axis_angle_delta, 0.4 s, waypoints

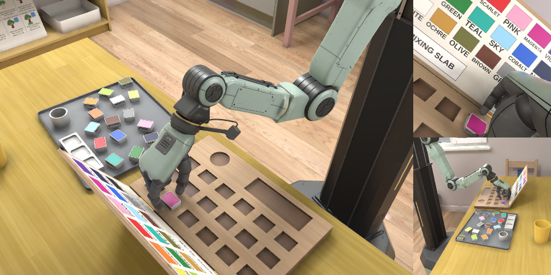R 668 45 913, 0 0 -100, 97 25 0, 23, tips 19 28 149, 20 86 150, 8 54 78, -13 50 70. Base. Camera 865 564 1607, -36 -64 -68, -87 49 0

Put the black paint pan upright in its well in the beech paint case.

position: -0.9 -1.6 1.9; rotation: 0.14 0.02 -0.99 11.1; gripper: 2.2; thumb: 0.0 0.0 0.0; index: 0.0 -0.1 0.0; middle: 0.0 -0.1 1.0; ring: 0.0 -0.2 0.8
